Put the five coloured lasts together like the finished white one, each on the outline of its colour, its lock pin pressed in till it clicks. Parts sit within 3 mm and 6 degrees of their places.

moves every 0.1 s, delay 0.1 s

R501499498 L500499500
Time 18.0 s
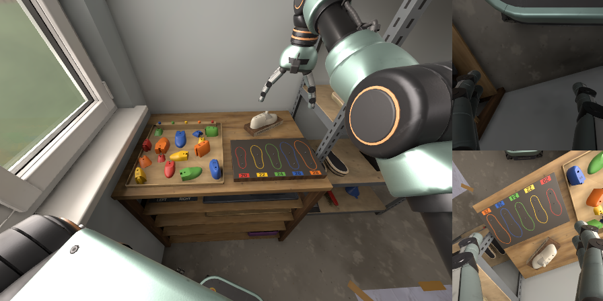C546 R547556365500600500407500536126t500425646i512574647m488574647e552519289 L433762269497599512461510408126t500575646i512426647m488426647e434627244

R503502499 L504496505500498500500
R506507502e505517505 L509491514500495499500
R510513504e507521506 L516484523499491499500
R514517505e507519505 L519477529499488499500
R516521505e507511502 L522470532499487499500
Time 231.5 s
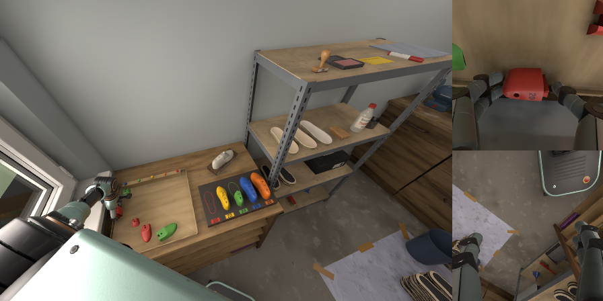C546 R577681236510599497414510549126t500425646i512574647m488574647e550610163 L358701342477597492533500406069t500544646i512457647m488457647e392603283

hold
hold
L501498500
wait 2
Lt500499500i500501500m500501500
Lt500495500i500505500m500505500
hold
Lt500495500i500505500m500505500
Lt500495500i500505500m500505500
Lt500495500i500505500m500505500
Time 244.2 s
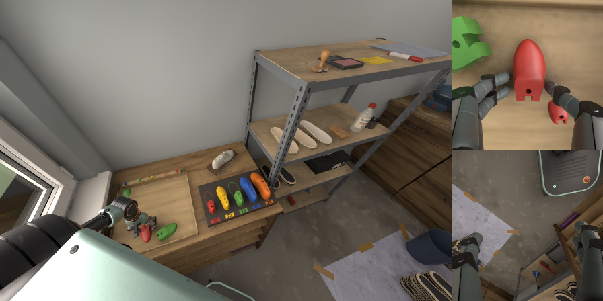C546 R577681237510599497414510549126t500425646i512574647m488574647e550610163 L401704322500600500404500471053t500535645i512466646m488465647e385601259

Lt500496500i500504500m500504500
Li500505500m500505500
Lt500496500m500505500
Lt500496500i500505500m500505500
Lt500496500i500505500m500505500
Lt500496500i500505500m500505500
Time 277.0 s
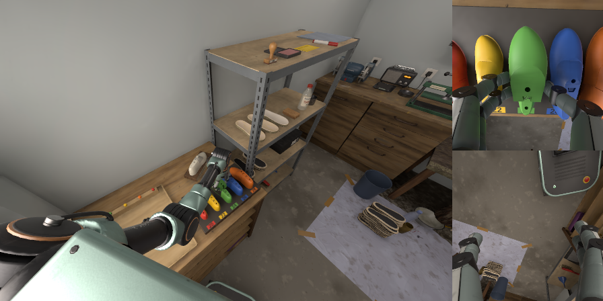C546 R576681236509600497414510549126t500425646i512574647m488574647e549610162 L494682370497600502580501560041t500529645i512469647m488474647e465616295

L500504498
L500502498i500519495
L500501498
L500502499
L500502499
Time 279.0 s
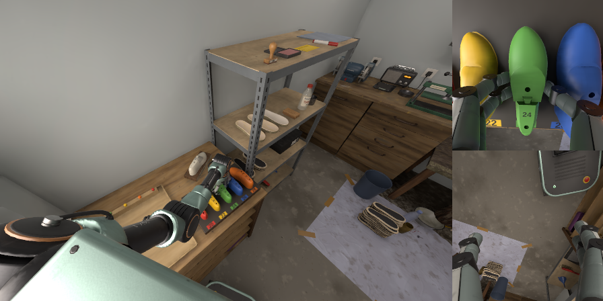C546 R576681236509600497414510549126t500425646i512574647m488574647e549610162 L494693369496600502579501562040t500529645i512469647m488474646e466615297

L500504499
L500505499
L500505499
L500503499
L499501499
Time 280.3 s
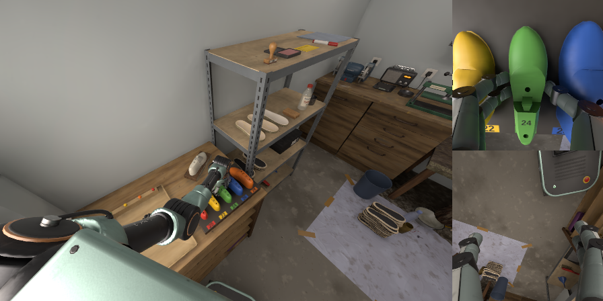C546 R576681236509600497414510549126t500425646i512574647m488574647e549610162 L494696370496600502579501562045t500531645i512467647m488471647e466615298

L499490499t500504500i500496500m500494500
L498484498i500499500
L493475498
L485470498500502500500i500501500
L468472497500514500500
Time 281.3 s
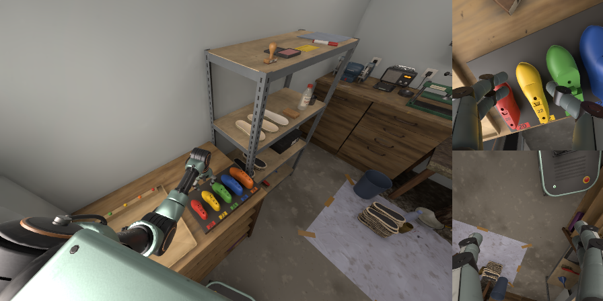C546 R576681236509600497414510549126t500425646i512574647m488574647e549610162 L469680367498600503599502517054t500536645i512464647m488465647e445622290

L438500482499543500500
L439500480500544500500
L441499479500543500500
L441499478499542500500
L441499477499543500500
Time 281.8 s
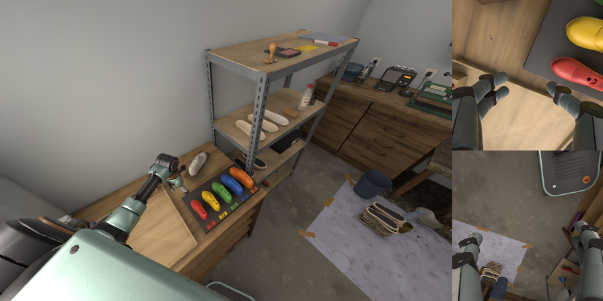C546 R577681236509600497414510549126t500425646i512574647m488574647e549610163 L437680358501600503582501442054t500536645i512465647m488465647e413618281

L442499477499542500500
L443499476499542500500
L443499476500542501500
L443499476500542501500
L443499475500543500500
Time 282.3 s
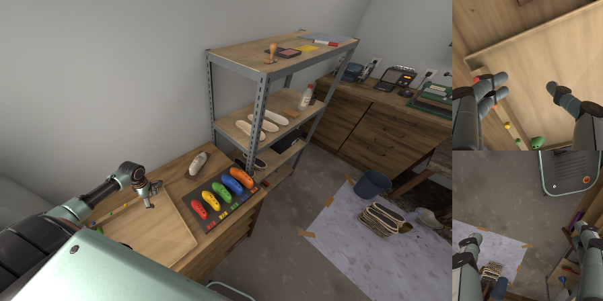C546 R577681237510600497414510549126t500425646i512574647m488574647e550610163 L406680347501600501517501401054t500536645i512465647m488465647e383595274

L443500475500543500500
L443502476500542501500
L448505478500540501500
L453508480500537501500
L456513482500534501500
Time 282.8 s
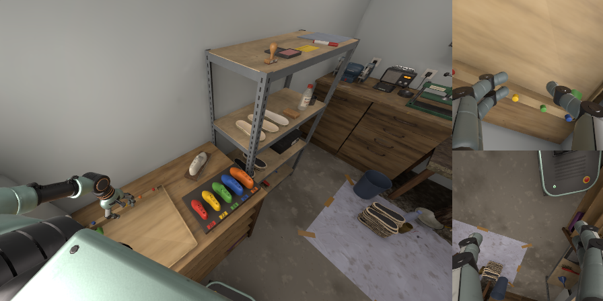C546 R577681237510599497414510549126t500425646i512574647m488574647e550610163 L376682335501600501444501417054t500536645i512465647m488465647e371567279

L461520483500529501500
L473525487500520500500
L486526492500510500500
L496520496
L500508499
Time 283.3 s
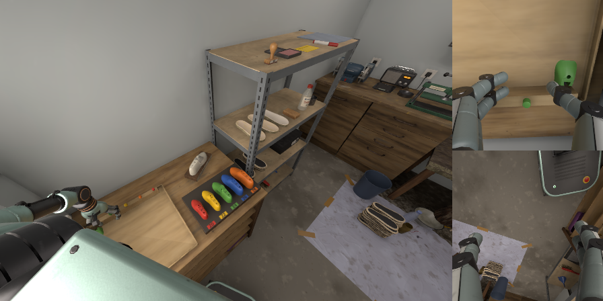C546 R577681237510599497414510549126t500425646i512574647m488574647e550610163 L359693328501600501415501448054t500536645i512465647m488465647e374581271

hold
hold
hold
hold
L501499499
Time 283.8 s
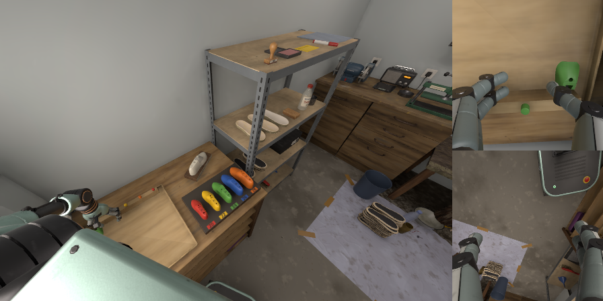C546 R577681237510599497414510549126t500425646i512574647m488574647e550610163 L358695328500600500414501449054t500536645i512465647m488465647e375584270

L501498499
hold
hold
Lt500501500m500499500
Lt500510500i500491500m500491500
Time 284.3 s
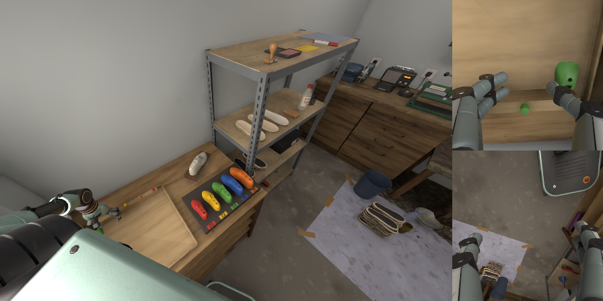C546 R577681237510600497414510549126t500425646i512574647m488574647e550610163 L358695327500600500414500449054t500536645i512465647m488465647e375584270

Lt500518500i500483500m500482500
Lt500524500i500476500m500476500
Lt500527500i500476500m500476500
Lt500523500i500481500m500477499
Lt500515499i500485499
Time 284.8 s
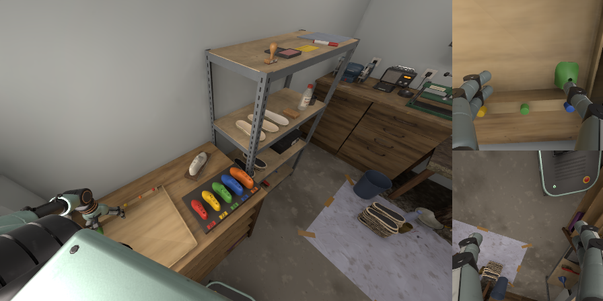C546 R577681237510599497414510549126t500425646i512574647m488574647e550610163 L358695327500600500414501448111t500566646i512437647m488437647e375584270

hold
Lt500501500m500498500
hold
hold
hold
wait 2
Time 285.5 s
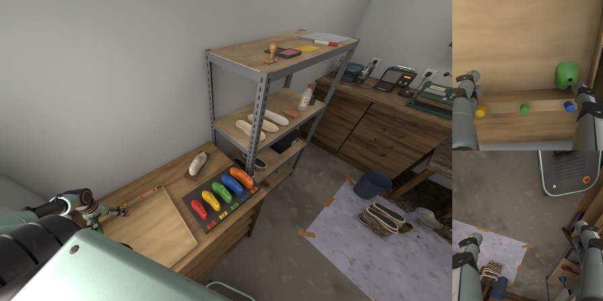C546 R577681237510599497414510549126t500425646i512574647m488574647e550610163 L358695327500600500414500449126t500575646i512426646m488426646e375584270

hold
L501502500
L502507500
L502510499
L502510499
L501508500
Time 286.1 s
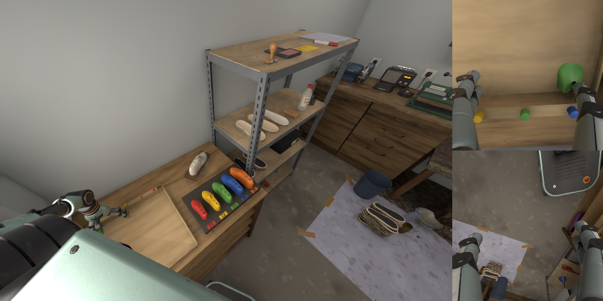C546 R577681237510599497414510549126t500425646i512574647m488574647e550610163 L359699327500600500414501449126t500575646i512426646m488426646e378589270

L502506500
L502503499
L501502499
L502501499500499500500
L503501499t500498501
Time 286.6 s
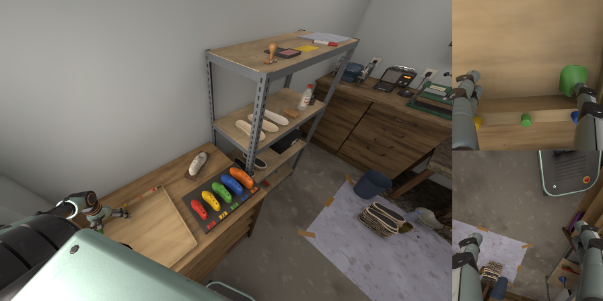C546 R577681237510600497414510549126t500425646i512574647m488574647e549610163 L358701328499600500414500448126t500577645i512426646m488426646e379591270

L506501499
L510500499500500499500t500497501
L513500499
L514500500t500495501
L513500500t500495502
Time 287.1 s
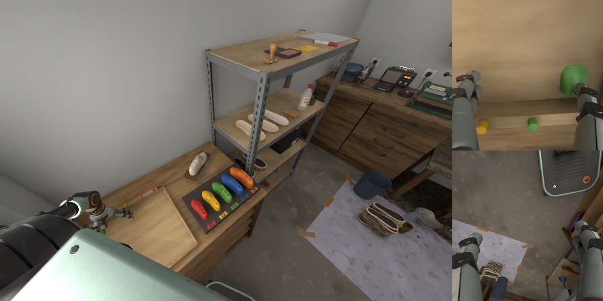C546 R577681237510599497414510549126t500425646i512574647m488574647e550610163 L363701328499600500414499448126t500577645i512426646m488426646e379591269

L510500500
L506500499
L504500499
L503499499t500496502
L502497500
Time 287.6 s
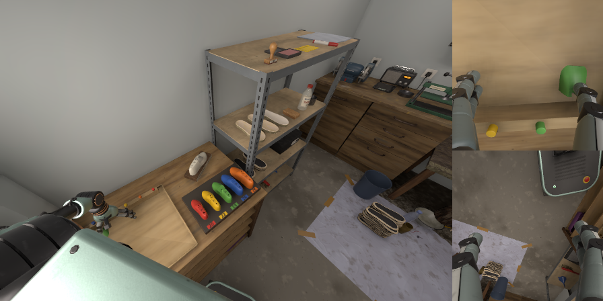C546 R577681237510600497414510549126t500425646i512574647m488574647e550610163 L366701328499600500414499448126t500575645i512426646m488426646e378591268

L501494500t500496502
L501492499t500497501
L501493499t500500499
Lt500503499
hold
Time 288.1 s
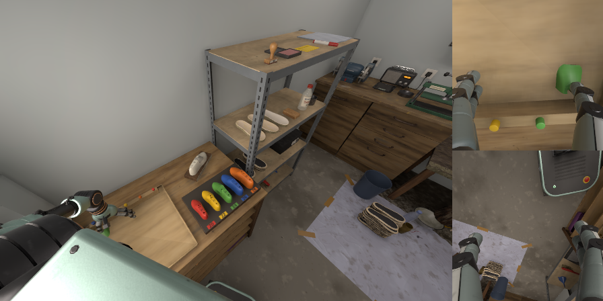C546 R577681237510599497414510549126t500425646i512574647m488574647e550610163 L366698328500600500415500448126t500573646i512426646m488426646e377588268

Lt500502499
Li500501500m500501500
L496496497500501500500t500491499i500510500m500510500
L489492494500503500500t500488500i500512500m500512500
L480491489501508499500t500489500i500511500m500511500
L473493485501513499500t500492500i500511500m500511500
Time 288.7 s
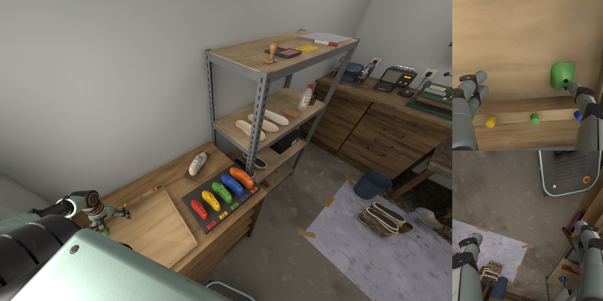C546 R577681237510599497414510549126t500425646i512574647m488574647e550610163 L363696326500600500413500451111t500565646i512437647m488437647e375585269

L472495484501515499500t500494500i500511500m500512500
L477497487501512499500t500494500i500511500m500511500
L484498491501508499500t500494500i500511500m500511500
L494499496500504500500t500493500i500511500m500512500
Lt500492500i500512500m500512500
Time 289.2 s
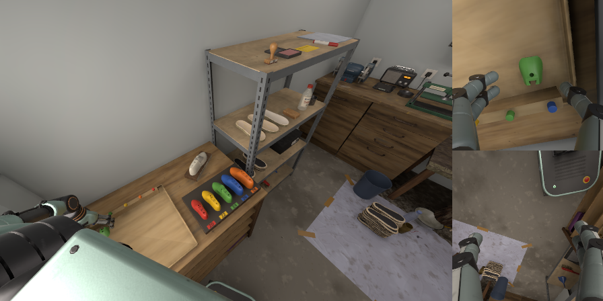C546 R577681237510599497414510549126t500425646i512574647m488574647e550610163 L351695320503600502405503470085t500555646i512453647m488453647e373580268

Lt500491500i500512500m500512500
Lt500491500i500505500m500505500
Lt500491500i500505500m500505500
Lt500491500i500504500
L502499500t500500499i500501500m500501500
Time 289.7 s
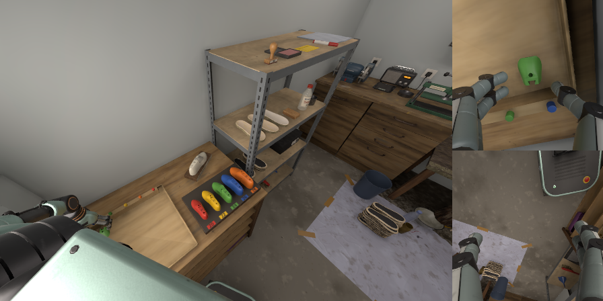C546 R577681237510599497414510549126t500425646i512574647m488574647e550610163 L351695320502600501405502470057t500540646i512466647m488466647e373580268

Lt500494499i500507499m500507499
Li500501500m500501500
Lt500495500
Lt500496500i500502500m500501500
L500501499t500499501i500499500m500499500
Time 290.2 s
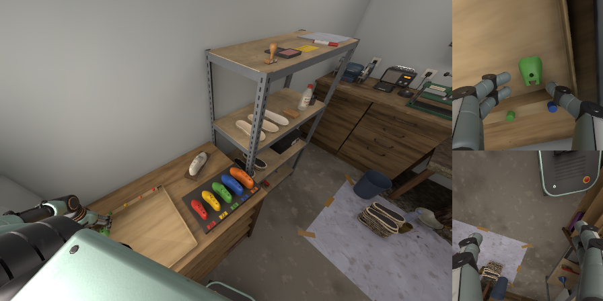C546 R577681237510599497414510549126t500425646i512574647m488574647e550610163 L351695320502600501405502470050t500535645i512468647m488468647e373580268

L498506499
L496512499
L496516499
L498516499
L500513500
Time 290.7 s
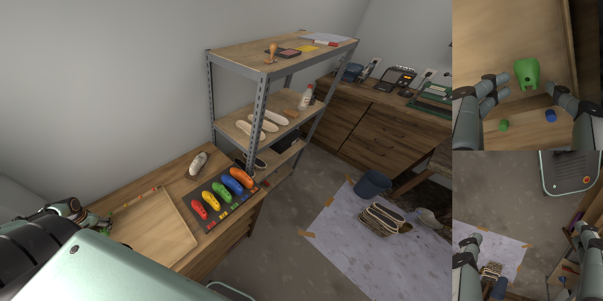C546 R577681237510599497414510549126t500425646i512574647m488574647e550610163 L349702320502600501405503470049t500534646i512468647m488468647e378590268

L501508500
L501503500
hold
hold
Lt500493499m500507500
Lt500488500m500507501
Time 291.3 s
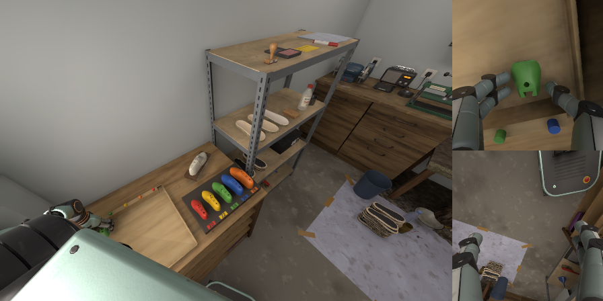C546 R577681237510599497414510549126t500425646i512574647m488574647e550610163 L349704320502600501405502470049t500534646i512468647m488468647e380593269

Lm500507501
Lt500494500m500507500
Lm500508499
Lm500509499
Lm500509498
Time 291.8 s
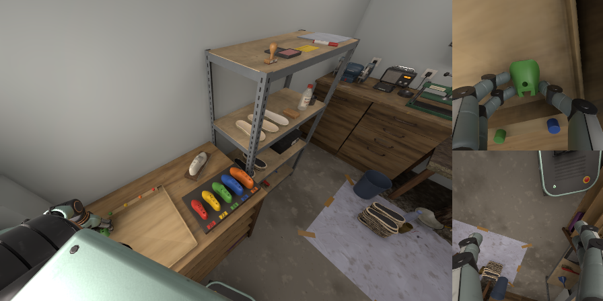C546 R577681237510599497414510549126t500425646i512574647m488574647e550610163 L349704320502600501405502470035t500524646i512468647m488477647e380593269

Lm500510497
Lm500511497
Lm500511496
Lm500511496
hold
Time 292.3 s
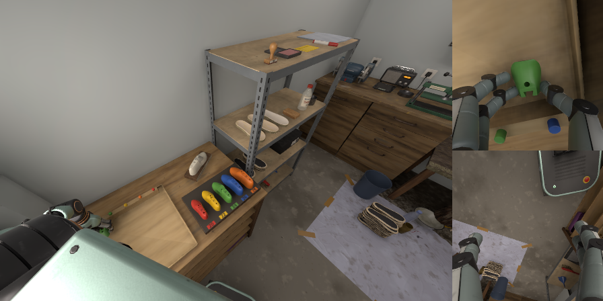C546 R577681237510600497414510549126t500425646i512574647m488574647e550610163 L349704320502600501405502470035t500526646i512468647m488480647e380593269

hold
L500499499
L501497499
L502494500
L504490501
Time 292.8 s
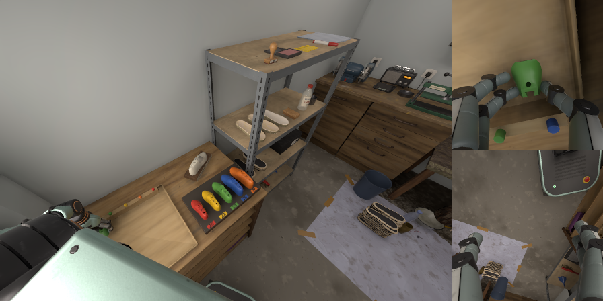C546 R577681237510599497414510549126t500425646i512574647m488574647e550610163 L349703320502600501405502470036t500527647i512468647m488481646e379591269

L512487504
L522485507500499500500
L534485511500493500500
L543486514500485499500
L548489515500477499500
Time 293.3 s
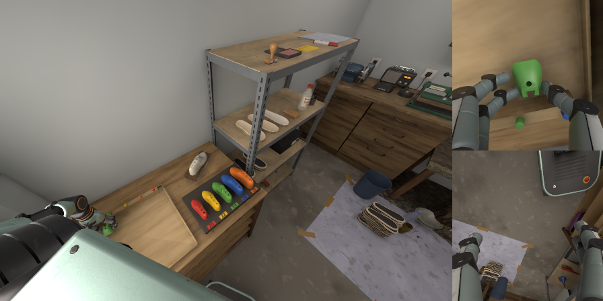C546 R577681237510599497414510549126t500425646i512574647m488574647e550610163 L358698323502600501406502466036t500527647i512468647m488481646e375584268

L548491516500470500500
L548492516499466500500
L551492517500464499500
L554492517500462499500
L557493518500459499500
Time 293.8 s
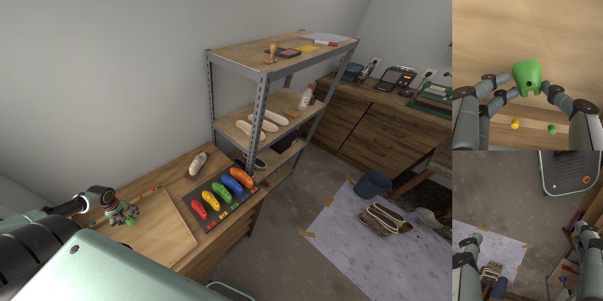C546 R577681237510599497414510549126t500425646i512574647m488574647e550610163 L386693332501600502441502419036t500527647i512468647m488481646e377588268

L561492520500457499500
L561492520500457500500
L562492521500457500500
L561492521500457500500
L561492520500457500500
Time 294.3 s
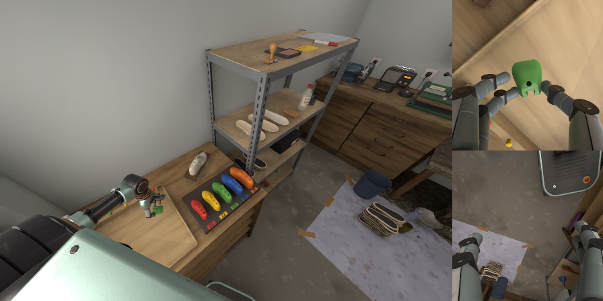C546 R577681237510599497414510549126t500425646i512574647m488574647e550610163 L415690341500600503508502400036t500527647i512468647m488481646e391605269

L561492520501457500500
L562492520501457500500
L562492520500456499500
L562492520500456499500
L561493520501457500500
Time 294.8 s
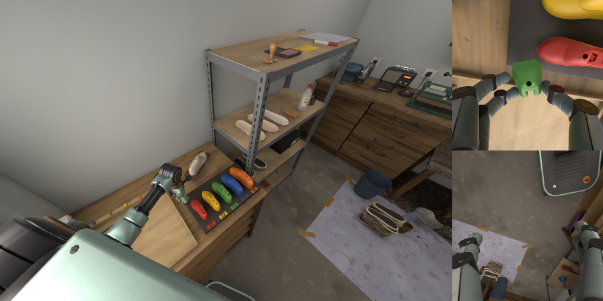C546 R577681237510599497414510549126t500425646i512574647m488574647e549610163 L450685353499600502581502442036t500527647i512468647m488481646e428624278

L561493520501457501500
L560493519500458500500
L560493519500458500500
L553495517501462500500
L545497515501468500500
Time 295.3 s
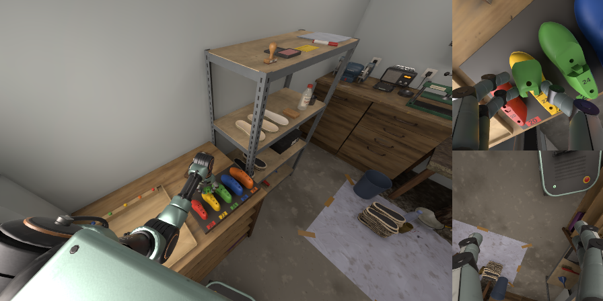C546 R576681236510600497414510549126t500425646i512574647m488574647e549610163 L482682364497600501599503515036t500527647i512468647m488481646e458621290

L535500512501477500500
L525502508501487500500
L513502503
hold
hold
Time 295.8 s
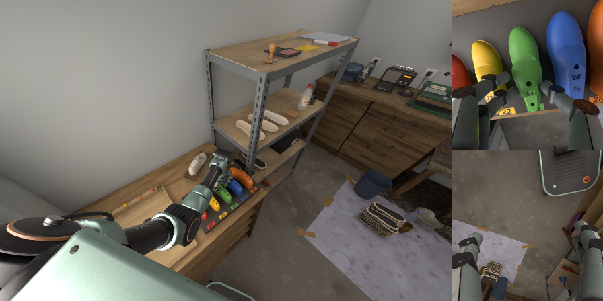C546 R576681236509600497414510549126t500425646i512574647m488574647e549610162 L496683368496600501590503543036t500527647i512468647m488481646e466616295

hold
L499500500500499500500
L499500500
L498500500502500498500
L496501499504500496500
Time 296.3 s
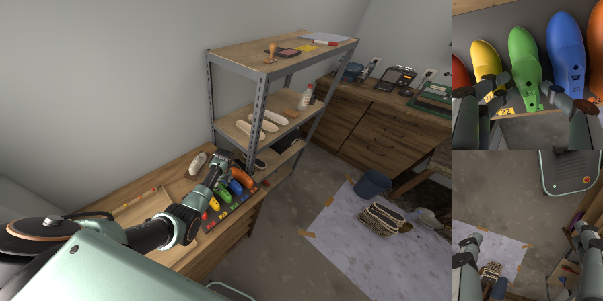C546 R576681236510600497414510549126t500425646i512574647m488574647e549610162 L496683368496600501590503543036t500527647i512468647m488481646e467616295

L495501498504499495500
L496501498503499496500
L498502499
L499504499501500499500
L500504499
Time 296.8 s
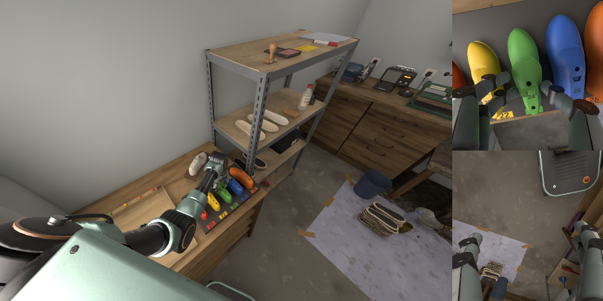C546 R577681236510600497414510549126t500425646i512574647m488574647e549610163 L495684368503600506590495544036t500527647i512468647m488481646e463619292

L500504498
L501502498
L500501498
L500501499
L499503499
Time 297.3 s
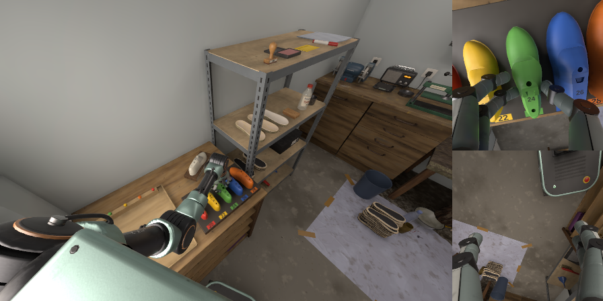C546 R576681236510600497414510549126t500425646i512574647m488574647e549610163 L495687368503600506590494544036t500527647i512468647m488481646e463619291

L500503500
L500504500
L500504499
L499505499
L499505499
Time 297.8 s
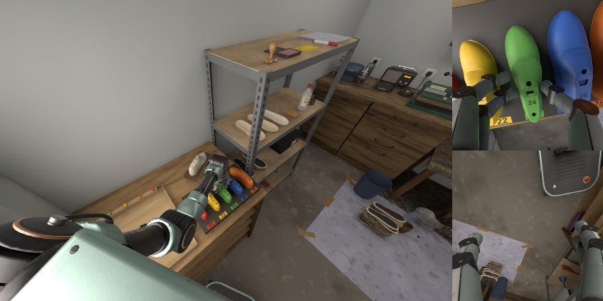C546 R576681236509600497414510549126t500425646i512574647m488574647e549610162 L495689368503600506590494544036t500527647i512468647m488481646e463619291

L499504499
hold
L499501499
L500499499m500501501
Lm500502502
